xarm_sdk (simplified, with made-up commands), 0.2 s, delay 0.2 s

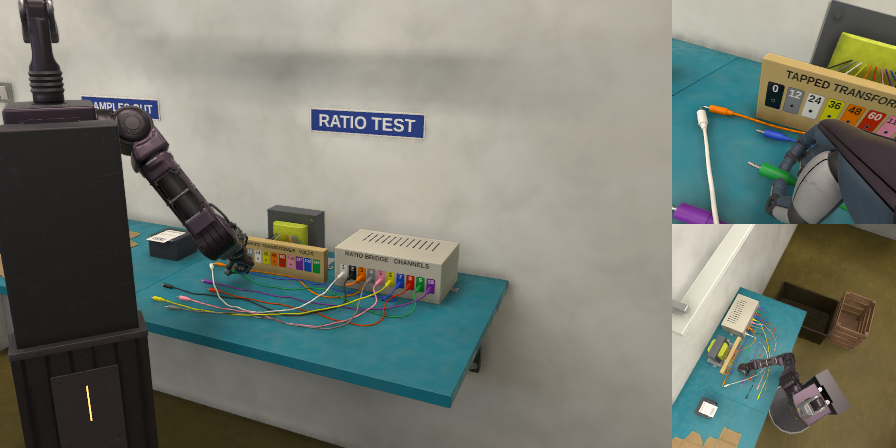R 313 -446 28, 36 26 -90, 51 -86 -4, 3, tips 15 27 91, 16 47 92, 6 38 53, -9 34 48, -18 34 44. Base. Camera -1385 -18 724, 87 -40 -30, -42 -91 0
arm.set_servo_cartesian([312.8, -445.8, 27.9, -177.5, -26.4, 29.8])
arm.set_gripper_position(27)
arm.move_thumb(14.7, 27.2, 90.6)
arm.move_index(15.7, 47.2, 92.0)
arm.move_middle(5.8, 37.5, 53.2)
arm.move_ring(-8.5, 34.2, 48.4)
arm.move_little(-17.9, 34.3, 43.8)
base.move(0.0, 0.0, 0.0)

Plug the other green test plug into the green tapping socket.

arm.set_servo_cartesian([273.9, -484.2, 37.5, -175.3, -26.6, 11.1])
arm.set_gripper_position(0)
arm.move_thumb(15.3, 31.7, 89.0)
arm.move_index(16.4, 42.7, 89.9)
arm.move_middle(5.8, 37.4, 54.2)
arm.move_ring(-8.4, 35.5, 47.5)
arm.move_little(-17.7, 34.6, 43.8)
